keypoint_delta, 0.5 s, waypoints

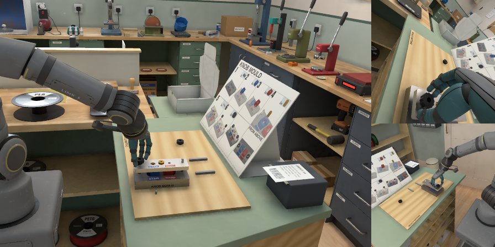R -100 457 813, 0 100 0, 34 0 94, 33, tips 13 16 105, 20 62 105, 5 62 106. Base. Camera 1398, 2 39 92, 100 -5 0

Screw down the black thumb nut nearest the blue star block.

R499503500535500509470501487t500506500i500494500m501494500 B500500500
